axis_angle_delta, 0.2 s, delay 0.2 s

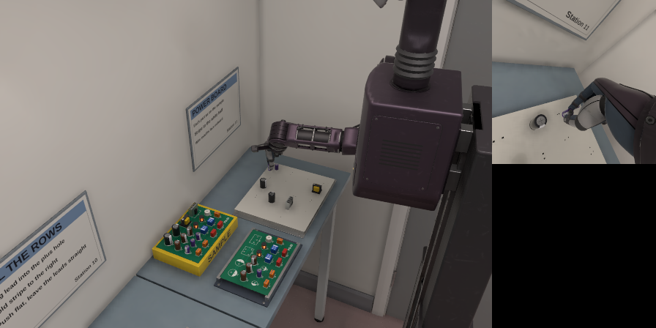R 428 -410 883, 0 0 -100, 47 -88 0, 3, tips 12 27 104, 13 48 106, 6 38 53, -8 35 47, -18 34 43. Base. Camera 63 790 1792, 28 -76 -59, -94 -33 -3

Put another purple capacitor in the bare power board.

position: -2.4 9.6 0.4; rotation: 0.01 0.00 1.00 21.7; gripper: 0.0; thumb: 0.1 1.2 -0.3; index: 0.2 -1.2 -0.5; middle: 0.0 -0.1 0.0; ring: -0.1 0.1 -0.1; little: 0.0 0.0 0.0
